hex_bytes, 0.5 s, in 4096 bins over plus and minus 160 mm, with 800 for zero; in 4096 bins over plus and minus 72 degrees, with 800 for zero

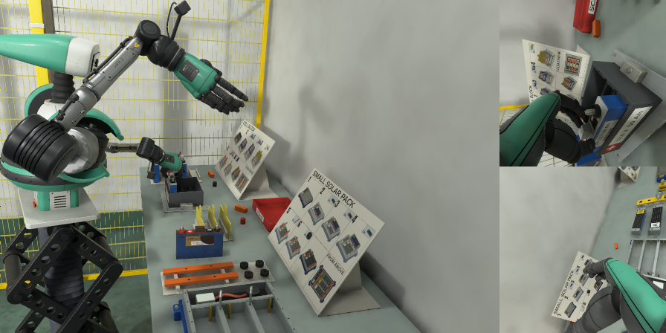R -40 131 969, 63 36 69, 56 41 -72, 96, tips 15 -12 123, 21 106 124, 4 106 125, -13 107 122, -28 104 102. L -283 584 1516, -17 75 64, -97 0 -26, 26, tips 16 -25 125, 24 -66 126, 6 -65 126, -10 -43 56, -22 -42 51. Base. Camera 700, 2 33 95, 100 -7 0

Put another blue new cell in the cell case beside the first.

8008008008008008000008008008008008008008008008008008008008008008002E76C19DB7F97FF7F66E17FF8A38027FF74D80480173E7F68058148667F8818845800800800
